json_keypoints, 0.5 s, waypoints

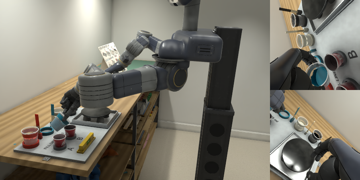R 395 -78 172, 0 0 -100, 99 11 0, 33, tips 15 23 125, 24 71 126, 7 70 125, -10 40 66, -21 39 59. L 505 188 110, 42 50 -76, -49 83 28, 51, tips 15 -13 124, 23 -80 125, 6 -79 125, -10 -43 56, -22 -42 51. Base. Camera 6 1075 538, 21 -93 -29, -97 -23 4
{"right": {"points": [394.3, -78.5, 292.1, 368.7, -81.1, 172.0, 421.0, -75.3, 172.2], "thumb": [15.1, 23.0, 124.7], "index": [24.0, 70.8, 125.8], "middle": [6.5, 70.4, 125.3], "ring": [-9.6, 40.2, 65.8], "little": [-21.4, 38.8, 59.4]}, "left": {"points": [454.4, 127.4, 200.6, 487.4, 217.1, 119.7, 521.9, 158.2, 99.8], "thumb": [15.0, -13.3, 124.4], "index": [23.5, -79.7, 125.2], "middle": [6.1, -79.3, 125.4], "ring": [-9.7, -42.6, 55.9], "little": [-22.0, -41.6, 50.9]}, "base": [0.0, 0.0, 0.000]}

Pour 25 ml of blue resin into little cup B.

{"right": {"points": [395.0, -78.7, 291.9, 369.1, -81.3, 171.8, 421.9, -75.4, 172.0], "thumb": [14.9, 22.9, 124.8], "middle": [6.5, 70.2, 125.2], "little": [-21.3, 38.8, 59.5]}, "left": {"points": [430.8, 106.4, 177.3, 483.6, 203.6, 123.0, 514.5, 160.2, 104.7], "thumb": [15.3, -25.0, 123.4], "index": [22.9, -74.1, 124.6], "middle": [6.0, -73.7, 124.4], "ring": [-9.9, -42.0, 56.4], "little": [-21.4, -40.9, 51.4]}}
